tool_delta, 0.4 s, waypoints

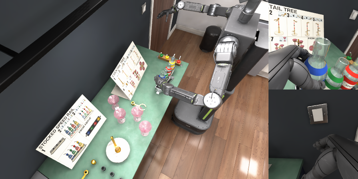R 242 934 1409, -49 64 -59, -77 0 63, 81, tips 13 -11 103, 18 88 105, 3 90 105, -10 90 102, -23 85 87. L 196 1040 782, 37 61 70, 88 -1 -47, 51, tips 13 -8 105, 17 -71 105, 3 -72 105, -10 -71 102, -23 -74 92. Base. Camera 1205, -2 84 54, 100 3 0

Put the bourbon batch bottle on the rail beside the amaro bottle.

R499500499t500499500i500501500m500500500r500500500l499503498 L494501505501496499485t501477496i499510499m500507499r501504500l500500500 B500500500
